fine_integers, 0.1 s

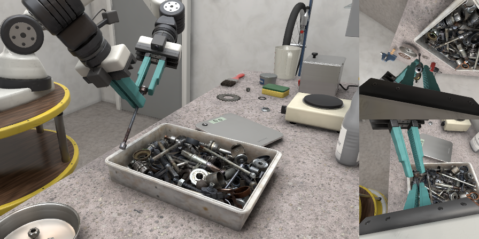R 613 74 170, 15 58 -80, 96 9 25, 6. L 603 117 190, 22 -82 -54, 91 37 -20, 21. Camera 1031 -426 403, -48 78 -40, 85 52 0
61257,7399,17034,-17734,-21033,-8210,585,60329,11718,19044,11641,19548,-8730,2122

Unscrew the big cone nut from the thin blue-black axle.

61218,7401,17050,-17674,-21072,-8233,31,60261,11671,19073,6982,22873,-10966,35
